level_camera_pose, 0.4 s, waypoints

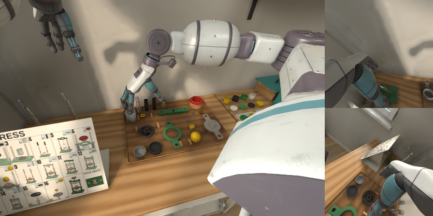R -73 400 477, 16 99 5, -92 17 -36, 119, tips 21 -14 152, 30 130 154, 6 130 155. L -320 182 496, 0 100 0, 79 0 -62, 119, tips 22 14 152, 30 -130 154, 6 -130 154. Base. Head -52 42. Camera 637, 0 66 75, 100 0 0
R482600369516599505408517464119t500500500i500500500m500500500 L420545374500600500579500438119t500500500i500500500m500500500 B500500500 E500500

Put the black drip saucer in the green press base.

R487613362500600500426500433119
